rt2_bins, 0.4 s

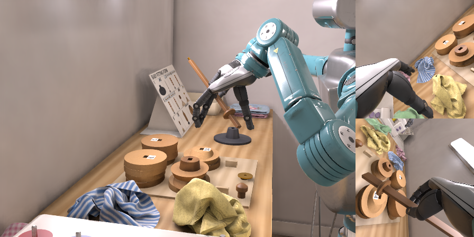R 493 -197 1023, 44 -3 -90, 53 82 24, 15, tips 15 30 124, 21 60 125, 4 60 125. L 409 319 1052, 0 0 -100, -100 0 0, 96, tips 15 12 123, 21 -106 124, 4 -106 125. Base. Camera 313 1260 1289, 21 -95 -24, -98 -22 2

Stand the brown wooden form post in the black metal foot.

0 128 80 140 111 93 171 254 128 128 128 128 128 128 128 128 128 128 128 128 128 128 128 0 128 128 128 128 128 128 128 128 128 128 128 128
